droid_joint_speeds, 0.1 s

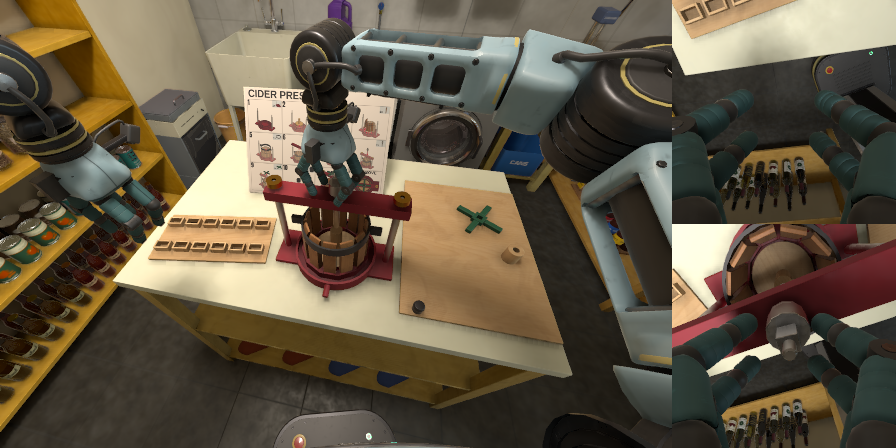R joints 112 13 -102 77 -68 89 7, 498 -20 1087, -1 -2 -100, -58 -81 2, 38, tips 19 -27 131, 19 28 131, -19 27 131, -19 -27 131. L joints 104 69 -85 112 -78 105 -70, 421 300 1105, 0 0 -100, -41 -91 0, 43, tips 19 30 131, 19 -30 131, -19 -29 131, -19 29 131. Torso joints 725. Base. Head -4 50. Camera 131 -4 1421, 64 -5 -77, -7 -100 0

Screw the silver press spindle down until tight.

[-0.04, 0.18, 0.08, 0.21, -0.12, 0.01, -2.12, 0.65, 0.000, 0.000, 0.000, 0.000, 0.000, 0.000, 0.000, 0.000, 0.000, 0.000, 0.000, 0.000, -0.01, 0.01, -0.01, 0.01, -0.01, -0.01, 0.00, 0.61, 0.000, 0.000, 0.000, 0.000, 0.000, 0.000, 0.000, 0.000, 0.000, 0.000, 0.000, 0.000, 0.005, 0.000, 0.000, 0.00, 0.00, 0.00]
